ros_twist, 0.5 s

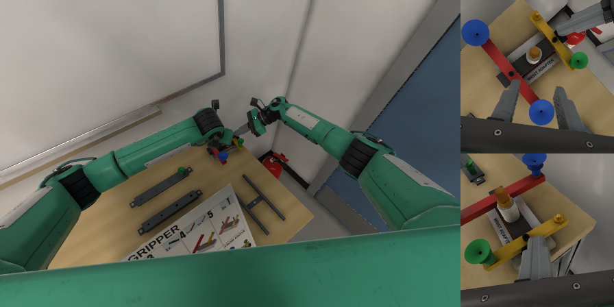R 706 -98 56, -1 80 -61, 100 3 3, 0. L 612 -22 121, 39 -17 -91, -37 -93 2, 44. Base. Camera 120 -7 743, 57 -6 -82, -10 -99 0

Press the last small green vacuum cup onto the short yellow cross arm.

right_twist: {linear: {x: 0.000, y: 0.000, z: 0.000}, angular: {x: 0.00, y: 0.00, z: 0.00}}
right_gripper: {position: 0.000}
left_twist: {linear: {x: -0.078, y: 0.207, z: -0.020}, angular: {x: 0.01, y: -0.02, z: -0.15}}
left_gripper: {position: 0.044}
cmd_vel: {linear: {x: 0.000, y: 0.000}, angular: {z: 0.000}}
